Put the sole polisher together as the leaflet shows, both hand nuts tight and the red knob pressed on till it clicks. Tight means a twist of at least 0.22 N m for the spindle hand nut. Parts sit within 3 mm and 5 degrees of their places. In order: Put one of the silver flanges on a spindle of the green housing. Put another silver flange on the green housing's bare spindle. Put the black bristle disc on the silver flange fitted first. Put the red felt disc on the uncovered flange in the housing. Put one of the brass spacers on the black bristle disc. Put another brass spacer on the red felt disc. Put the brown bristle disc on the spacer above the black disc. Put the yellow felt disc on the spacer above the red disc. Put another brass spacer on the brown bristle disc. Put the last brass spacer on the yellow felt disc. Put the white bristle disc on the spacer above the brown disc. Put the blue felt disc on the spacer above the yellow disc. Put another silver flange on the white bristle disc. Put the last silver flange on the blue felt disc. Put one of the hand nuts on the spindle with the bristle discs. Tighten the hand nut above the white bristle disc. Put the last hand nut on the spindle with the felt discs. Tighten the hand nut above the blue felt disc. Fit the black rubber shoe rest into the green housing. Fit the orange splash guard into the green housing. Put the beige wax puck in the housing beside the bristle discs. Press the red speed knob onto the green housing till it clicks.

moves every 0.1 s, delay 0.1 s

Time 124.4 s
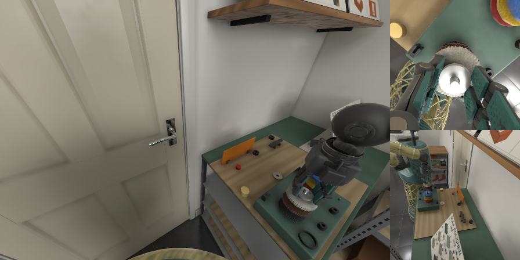C534 R585593306500600500583500444039e647493212

hold
hold
R499501499500500500518
hold
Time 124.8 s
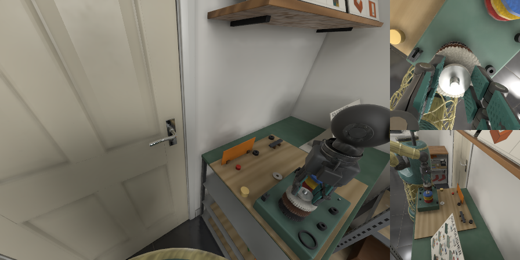C534 R585594306500600500579500439039e645492212

hold
hold
hold
hold
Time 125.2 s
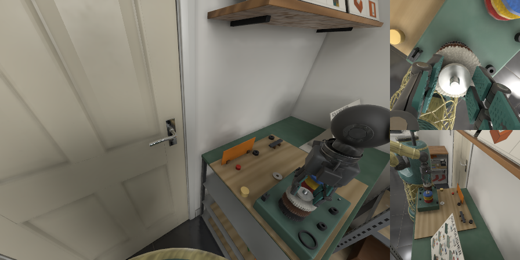C534 R585594306500600500579500439053e645492212

R500498501
R500487501
R501476503500501500500
R503470512500507500500e493493497
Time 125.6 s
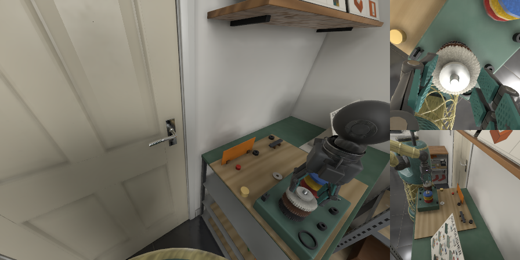C534 R585590306500600500579500439057e645492211

R506472523500514500500
R510486536500524500500
R512502543500532500500e479484533
R512514545500535500500e480488539
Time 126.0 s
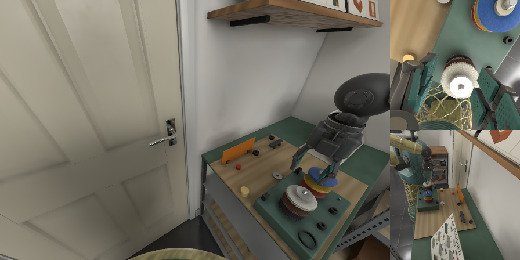C534 R589581318500600500559500419057e639486214

R513522543500536500500e479490541
R512527540500537500500e478492542
R510530538501536500500e478495542
R510533537501536499500e477497543
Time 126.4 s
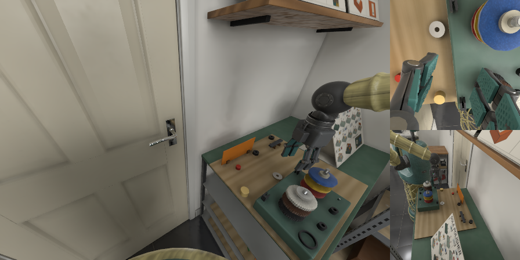C534 R594591337499600499507499400057e630482232

R510536534501537500500e477500544
R509539530501537500500e477502543
R507542525501536499500e476505542
R504545516501535499500e476505539
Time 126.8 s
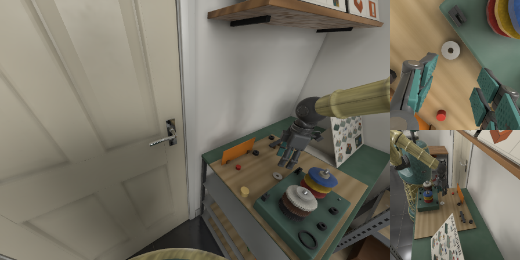C534 R598607351499600499453499412057e620482251

R502546508501533500500e478505534
R501538502501522500500e484506526
R500529499501511500500e491507518
R499515499e497503508
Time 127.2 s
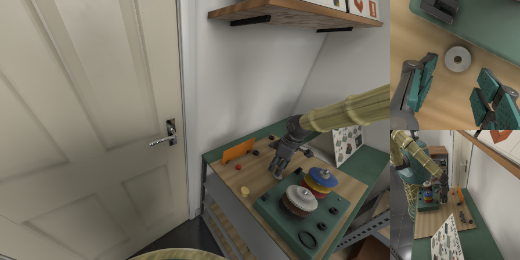C534 R599625354500600499422499437057e612485266

R499505499e499501503
Re499500500
R500500500500501500500
hold
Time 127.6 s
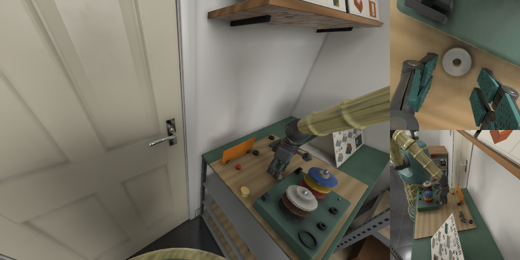C534 R599628354500600500421500439057e611486269

hold
R500509500
R501516500500499499500
R501514500e502506508
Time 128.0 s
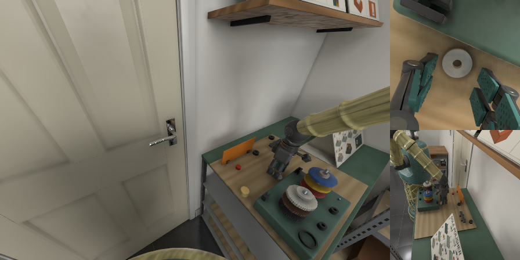C534 R599630354500600500421500439057e611487270

R500506500e504504503
R500502499e501501501
hold
hold
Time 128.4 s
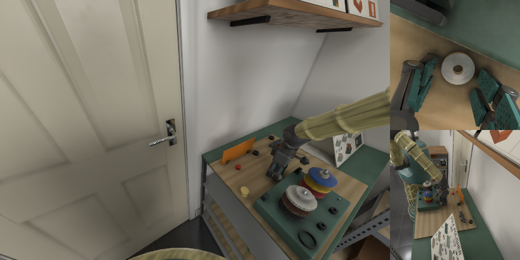C534 R599633354500600500421500439057e611489272

R500500500500500500460
R500500500500500500460
R500500500500500500460
R499500500500500500460
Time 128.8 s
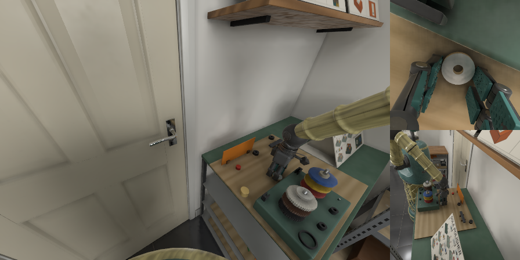C534 R599633354500600500421500439039e611489272

R500500500500500500490
R500500500500500500490
R500500500500500500490
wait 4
R499489500
R499476500
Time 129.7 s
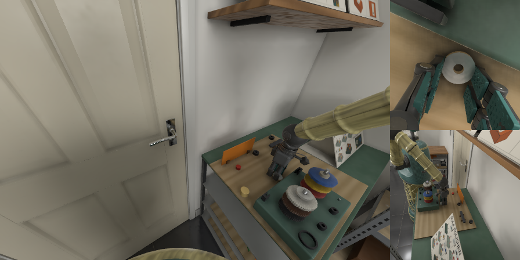C534 R600633354500600500421500438038e611489272

R500463500e501486478
R501455499e502484473
R503452495e501482470
R505453489e502482467
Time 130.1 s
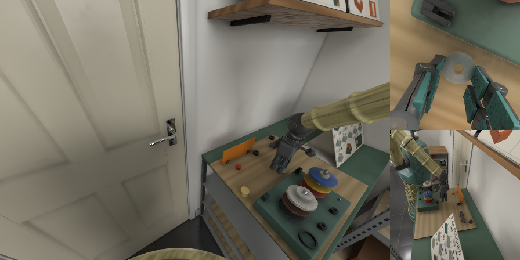C534 R600619354500600500421501438038e610482263

R507455485e502483464
R510456482e503485462
R512458479e504486461
R512461477e504488462
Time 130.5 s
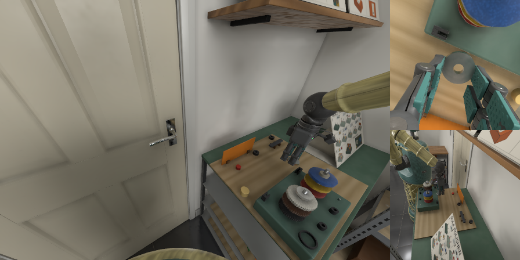C534 R603598348500600501421501438038e611475247

R511472479
R509484483
R505494491
hold
